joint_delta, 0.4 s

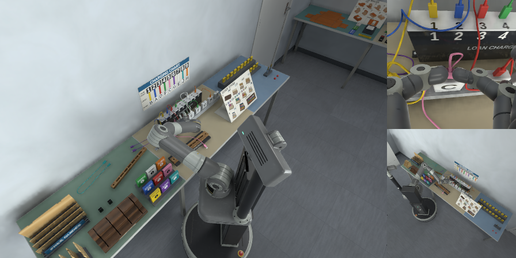R joints 19 68 -61 118 125 77 -53, 381 -592 131, 57 -60 -56, -70 -71 5, 5, tips 0 -17 159, 30 95 176, 0 11 161, -30 95 176. Torso joints 797. Base. Camera 154 574 1442, 5 -64 -76, -100 -7 0

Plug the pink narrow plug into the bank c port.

R485459465429287342720495t500511494i500499500m500483490r500500500 B500500500
